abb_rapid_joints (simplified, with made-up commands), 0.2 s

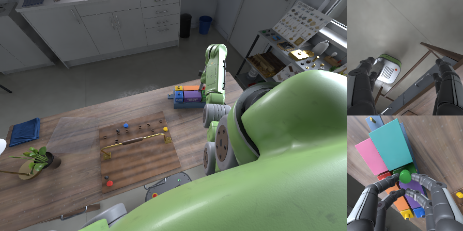R joints 36 3 64 41 130 138 -38, 475 -469 138, 3 4 -100, -65 76 1, 20, tips 18 -17 147, 18 19 146, -18 7 143, -18 -7 143. L joints 93 -20 75 55 125 142 -121, 63 597 124, 0 0 -100, 89 45 0, 126, tips 18 74 147, 18 -74 147, -18 -74 147, -18 74 147. Torso joints 805. Base. Head -30 60. Camera 89 -33 775, 43 -25 -87, -50 -87 0
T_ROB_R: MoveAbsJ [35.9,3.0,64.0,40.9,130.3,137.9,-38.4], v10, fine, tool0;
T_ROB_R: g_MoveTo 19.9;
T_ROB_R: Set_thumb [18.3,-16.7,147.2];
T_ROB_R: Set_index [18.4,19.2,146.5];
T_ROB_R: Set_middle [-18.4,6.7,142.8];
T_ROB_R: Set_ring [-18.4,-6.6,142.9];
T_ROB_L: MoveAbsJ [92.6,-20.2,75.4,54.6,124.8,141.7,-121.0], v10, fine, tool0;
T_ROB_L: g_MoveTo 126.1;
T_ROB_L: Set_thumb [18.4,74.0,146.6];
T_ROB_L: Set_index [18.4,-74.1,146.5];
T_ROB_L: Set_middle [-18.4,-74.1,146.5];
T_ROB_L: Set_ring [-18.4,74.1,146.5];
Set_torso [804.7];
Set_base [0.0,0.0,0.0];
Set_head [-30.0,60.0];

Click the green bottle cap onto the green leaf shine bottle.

T_ROB_R: MoveAbsJ [35.9,2.9,64.3,40.8,130.1,138.2,-38.6], v10, fine, tool0;
T_ROB_R: g_MoveTo 4.8;
T_ROB_R: Set_thumb [18.3,-6.7,143.2];
T_ROB_R: Set_index [18.4,4.7,141.4];
T_ROB_R: Set_middle [-18.4,5.0,141.8];
T_ROB_R: Set_ring [-18.4,-5.6,141.9];
Set_base [0.1,0.1,0.0];
